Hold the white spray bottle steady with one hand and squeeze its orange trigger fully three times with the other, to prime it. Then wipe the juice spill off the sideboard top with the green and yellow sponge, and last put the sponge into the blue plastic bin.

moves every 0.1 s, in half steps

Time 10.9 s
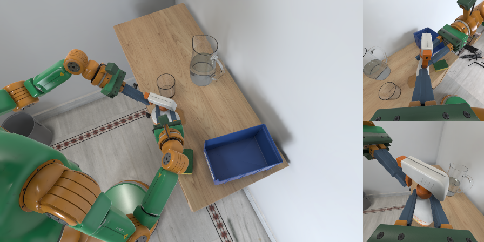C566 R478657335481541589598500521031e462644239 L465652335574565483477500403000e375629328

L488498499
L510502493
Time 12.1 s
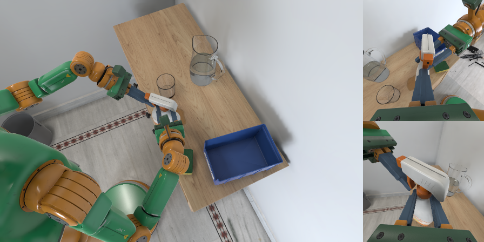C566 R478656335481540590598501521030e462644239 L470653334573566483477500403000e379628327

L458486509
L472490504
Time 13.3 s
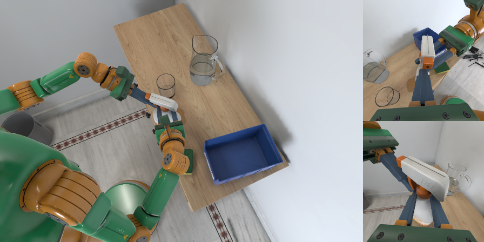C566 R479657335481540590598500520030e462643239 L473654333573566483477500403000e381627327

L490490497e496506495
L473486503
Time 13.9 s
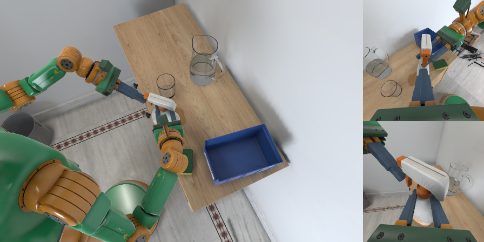C566 R478657335481541589598500521030e461643239 L461649336574565483477500403000e372629329

R510496497502506501500 L436454513
R522498497500514500500 L451464509
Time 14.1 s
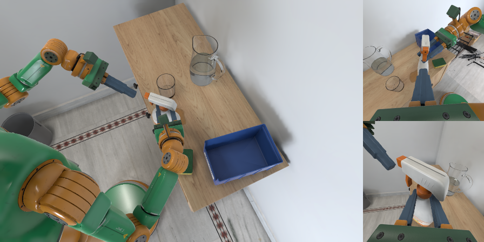C566 R479657335482541590598500520030e461643239 L454644338575564483478500403000e367628331

R540502497500522500500 L473480503
R556502499503528500500 L488492499
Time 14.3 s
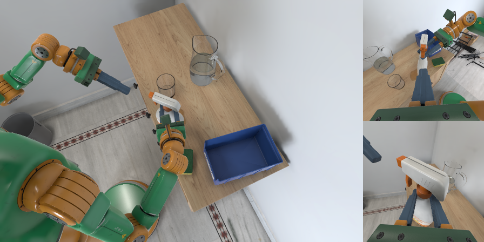C566 R483658336489541591599500512030e460644239 L451641338575564483478500403000e365627331

R564504497503532500500
R564504497500534500500
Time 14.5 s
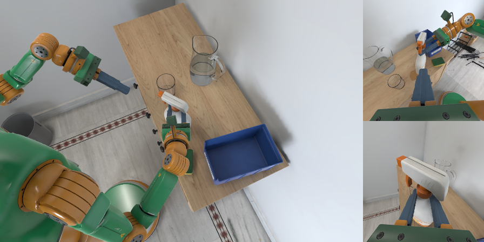C566 R491659336500540591600500500030e459645240 L451641338575564483477500403000e365627332

R561502498500534500500
R557500500502534501500
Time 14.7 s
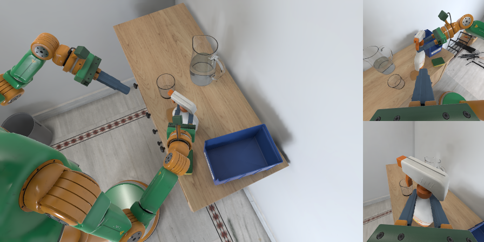C566 R498660336512541590599499487030e458646242 L451641338574564483477500403000e365627332

R552498501502534501500
R544498500502534501500
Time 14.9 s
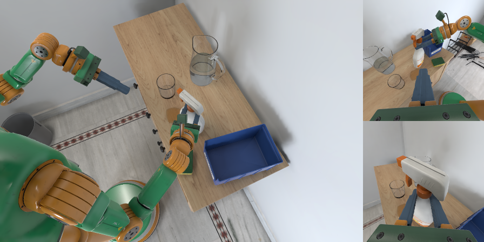C566 R504661336524541588597500474030e455647246 L451641338574564483477500403000e365627332

R537496500502532501500
R532498501502532501500
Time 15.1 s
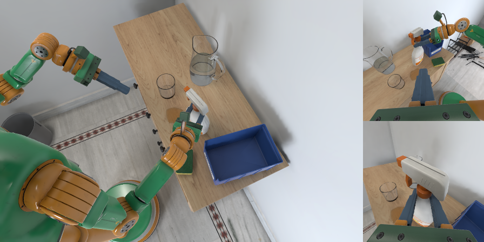C566 R509661337535541584593500462030e452648250 L451641338574564483477500403000e365627332

R526506502503530500500
R518514503503526500500
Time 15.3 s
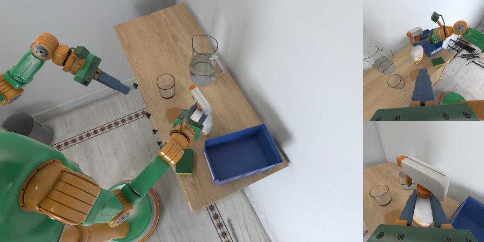C566 R513662337545541580587499451030e448649255 L451641338574564483477500403000e365627332

R506520502502516501500
R497520498
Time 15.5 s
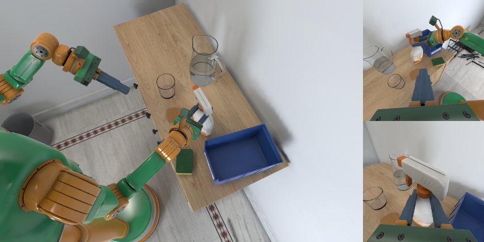C566 R514665338550541577584500445030e445649258 L451641338574564483477500403000e365627332

R495516496
R496510495
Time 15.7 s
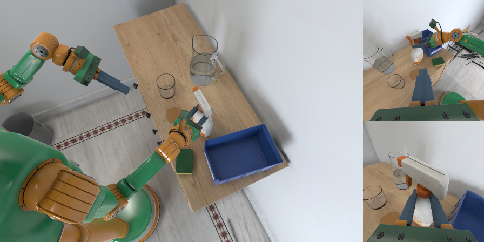C566 R514668338550541577584500445030e445649257 L451641338574564483477500403000e365627332

hold
hold
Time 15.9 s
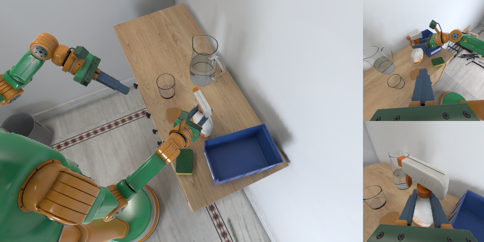C566 R514668338550540577584500445030e445649257 L451641338575564483477500403000e365627332

hold
hold
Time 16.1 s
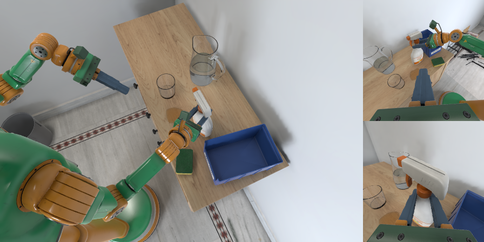C566 R514668338550540577584500445030e445649257 L451641338575564483477500403000e365627332

hold
hold
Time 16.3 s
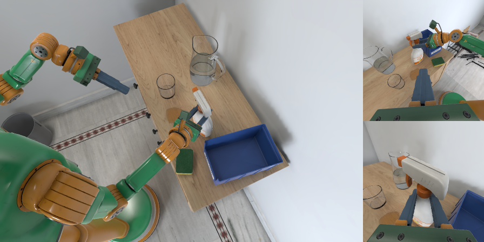C566 R514668338550540577584500445030e445649257 L451641338575564483477500403000e365627332

L500500497
hold
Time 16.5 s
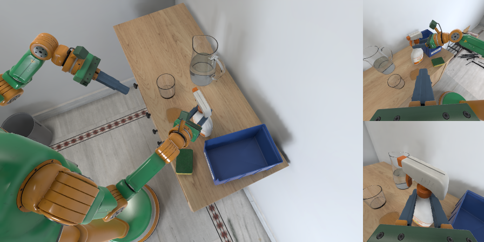C566 R514668338550540577584500445030e445649257 L451641338575564483477500403000e365627332

hold
hold
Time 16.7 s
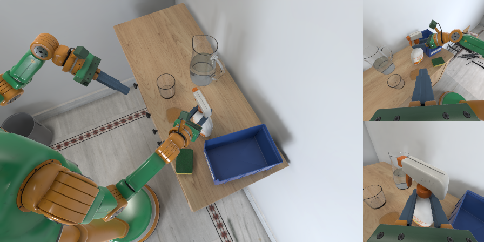C566 R514668338550540577584500445030e445649257 L451641338575564483477500403000e365627332

R502502504496500505500 L500498497
R507502508492500507500
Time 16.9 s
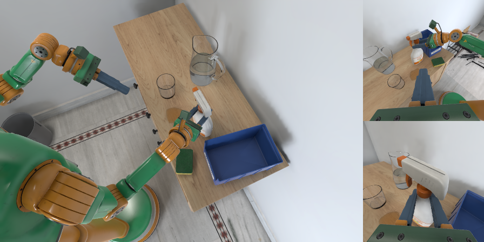C566 R514668338550542576584500445030e446649258 L451641338575564483477500403000e365627332

R507502508493500510500
R506502505494500508500
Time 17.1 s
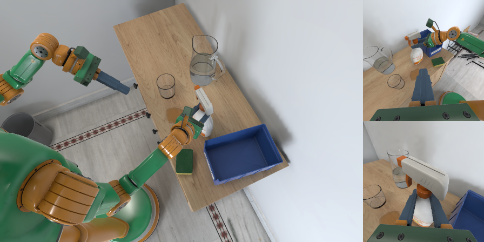C566 R515668339548546575584501446030e447648261 L451641338575564483477500403000e365627332

R502500501
hold
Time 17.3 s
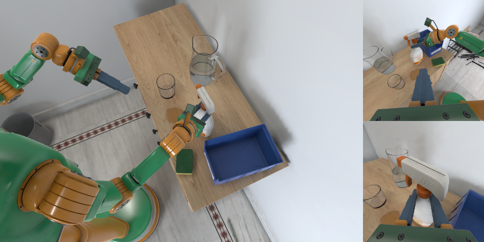C566 R516668340548547574584501445030e448648262 L451641338575564483477500403000e365627332

hold
R497496498
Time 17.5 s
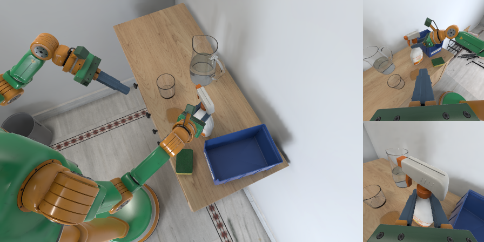C566 R516668340548547574584501446030e448648262 L451641338575564483477500403000e365627332

hold
hold
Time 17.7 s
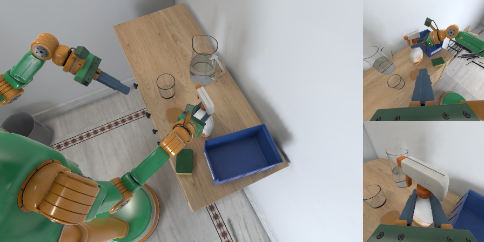C566 R516668340547548574584501446030e448648262 L452641338574564483477500403000e365627332

hold
hold
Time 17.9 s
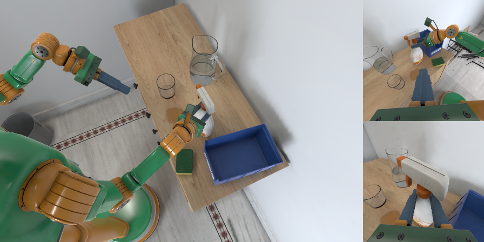C566 R516668340547548574584501446030e448648262 L452641338574564483477500403000e365627332

hold
hold
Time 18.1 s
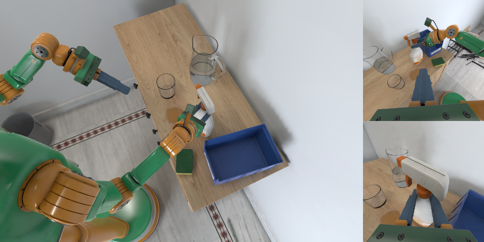C566 R516668340547547574584501446030e448648262 L452641338574564483477500403000e365627332

hold
hold
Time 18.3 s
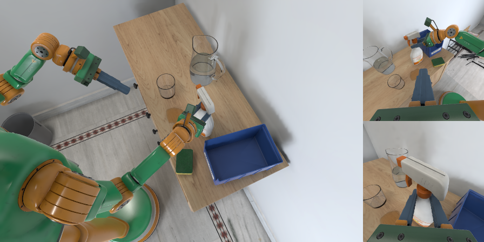C566 R516668340547548574584501446030e448648262 L452641338574564483477500403000e365627332

R497498498500500500522
hold
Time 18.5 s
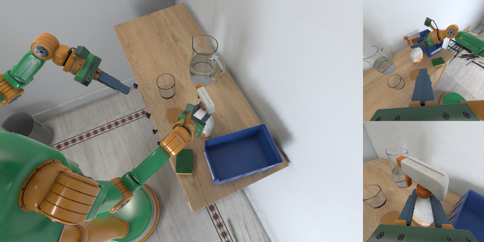C566 R516668340547548574584501446043e448648262 L451641338574564483477500403000e365627332

hold
hold
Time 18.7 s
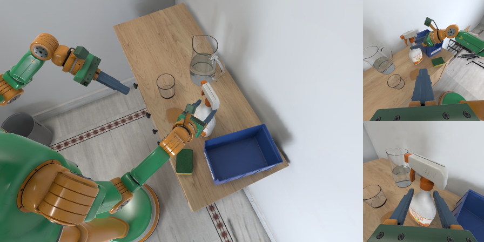C566 R515668340547548574584501446052e448648262 L451641338575564483477500403000e365627332

hold
R495500496
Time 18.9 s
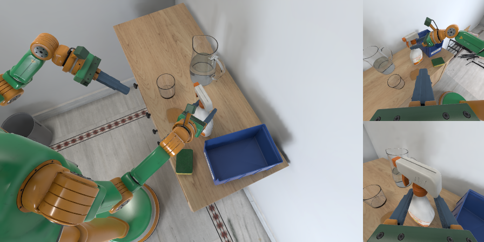C566 R516668340547548574584501445052e448648262 L451641338574564483477500403000e365627332

R492498491
R487494483
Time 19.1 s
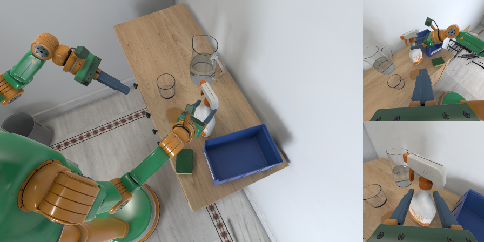C566 R515668339547548574584501446052e448648262 L451641338574564483477500403000e365627332

R483492475
R479488467
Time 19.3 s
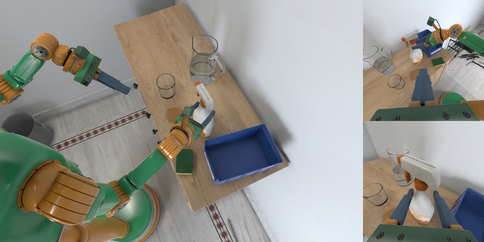C566 R513667337547548574584501446052e446649259 L451641338574564483477500403000e365627332

R476486462
R476486465
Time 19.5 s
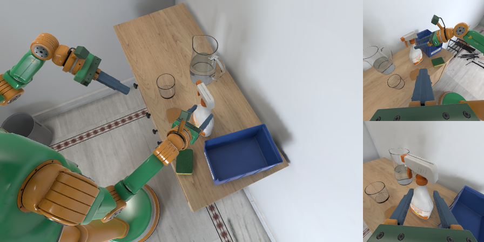C566 R511666332547548574584501446052e443649256 L451641338574564483477500403000e365627332

R482488474
R489494485
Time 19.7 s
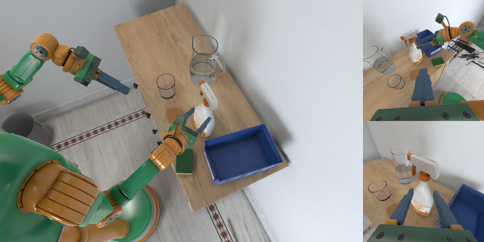C566 R509664329547548574584501446052e442648253 L451641338575564483477500403000e365627332

hold
hold
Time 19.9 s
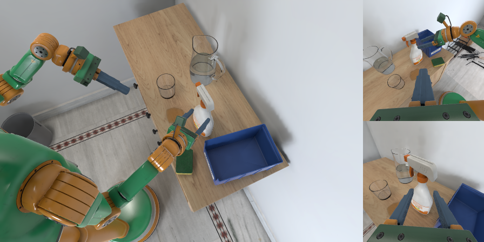C566 R508664329547548574584501446052e441648253 L451641338575564483477500403000e365627332

hold
hold
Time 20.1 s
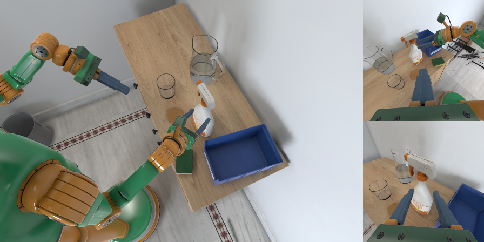C566 R509664329547548574584501446052e441648253 L451641338575564483477500403000e365627332

hold
hold
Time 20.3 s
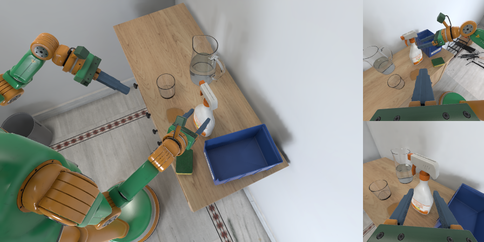C566 R509664329547548574584501446052e441648253 L451641338575564483477500403000e365627332

hold
hold
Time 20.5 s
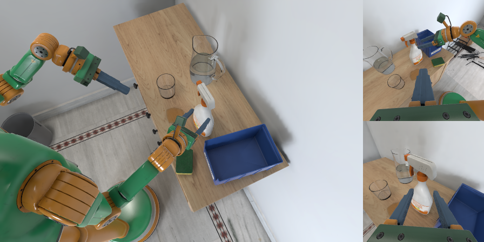C566 R509664329547548574584501446052e441648253 L451641338575564483477500403000e365627332

hold
hold
